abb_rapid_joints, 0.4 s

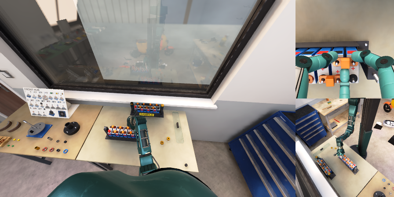R joints -47 12 100 24 -73 137, 363 349 985, 14 7 -99, -3 -100 -8, 30, tips 0 -23 152, 20 11 152, -21 12 153. Torso joints 835. Base. Head 34 46. Camera 97 46 1731, 57 39 -72, 56 -83 0
MoveAbsJ [-46.5,11.9,100.0,23.8,-73.3,136.7], vmax, fine, tool0;
g_MoveTo 29.7;
Set_thumb [0.0,-23.0,152.2];
Set_index [19.6,11.3,152.1];
Set_middle [-20.6,11.9,152.7];
Set_torso [834.6];
Set_base [0.0,0.0,0.0];
Set_head [34.3,45.9];

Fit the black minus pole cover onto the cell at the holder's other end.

MoveAbsJ [-45.9,12.4,102.5,24.0,-76.3,137.9], vmax, fine, tool0;
g_MoveTo 29.8;
Set_index [20.2,11.3,152.1];
Set_middle [-20.8,11.9,152.3];
Set_base [0.2,0.0,0.0];
